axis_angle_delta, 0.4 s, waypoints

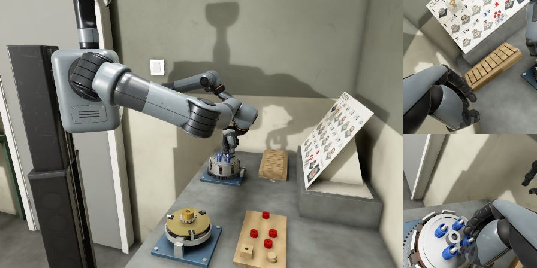R 552 50 103, -3 2 -100, -7 100 2, 20, tips 17 30 123, 25 65 124, 6 68 125, -13 42 59. L 625 255 204, 0 1 -100, -86 51 0, 13, tips 17 -32 124, 25 -62 124, 6 -61 124, -13 -40 66. Base. Camera 194 -963 524, 22 93 -30, 97 -23 -1

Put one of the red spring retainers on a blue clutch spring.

right position: 0.0 0.0 0.8; gripper: 2.4; thumb: 0.0 -0.3 0.1; index: 0.0 0.1 0.0; middle: 0.0 -0.1 0.0; ring: 0.0 -0.1 0.7
left position: 0.0 0.0 0.0; gripper: 1.3; thumb: 0.0 0.0 0.0; index: 0.0 0.0 0.0; middle: 0.0 0.0 0.0; ring: 0.0 0.0 0.0
base: 0.0 0.0 0.0
